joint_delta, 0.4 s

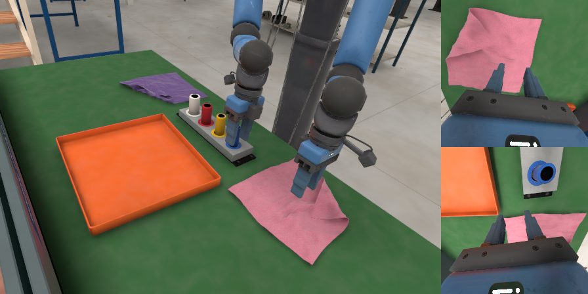R joints -42 24 82 -4 -103 -42, 469 113 123, 8 -1 -100, -99 12 -8, 42. L joints 18 12 100 2 -107 -114, 499 339 124, 8 -1 -100, 99 -13 8, 42. Torso joints 747. Base. Camera 1009 488 569, -63 -50 -60, -68 73 10

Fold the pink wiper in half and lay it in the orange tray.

R500500500502500500500 L500499501500500500500 B470547500
